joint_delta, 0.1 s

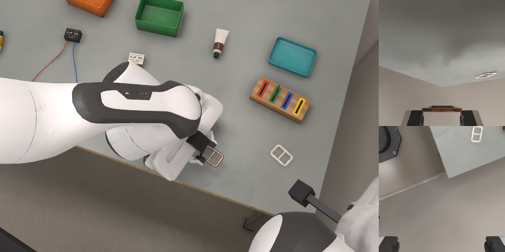R joints -30 -31 33 139 24 64 89, 488 -290 321, 11 8 -99, 98 -16 10, 80. L joints 26 27 8 118 80 33 46, 557 -27 68, 3 -71 -71, 99 -7 11, 34. Camera 333 -116 991, 26 15 -95, 51 -86 0

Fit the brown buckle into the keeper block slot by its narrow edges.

L497493495463435517395466
